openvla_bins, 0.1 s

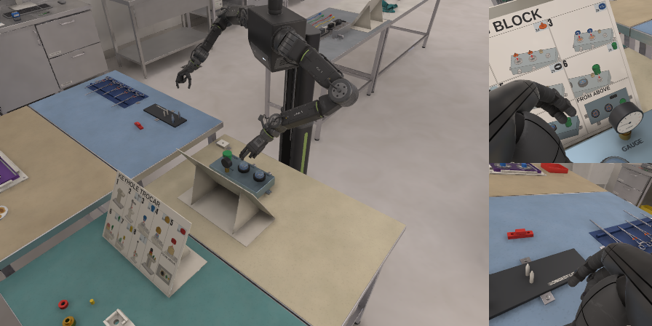R -342 -429 1968, -2 98 21, -100 -4 8, 32, tips 13 8 104, 13 70 105, 5 37 62, -8 34 55, -18 33 50. L 13 -43 1566, -33 49 81, 66 -49 57, 60, tips 12 -3 105, 20 -75 106, 5 -76 105, -8 -34 55, -18 -33 50. Base. Camera 1154, -2 -76 -64

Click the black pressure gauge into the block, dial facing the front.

128 128 128 128 128 128 102 128 128 128 128 128 128 128 128 128 128 128 128 128 128 128 131 128 127 128 128 128 189 128 128 128 128 128 128 128 128 128 128 128 128 128 128 128 128 128 128
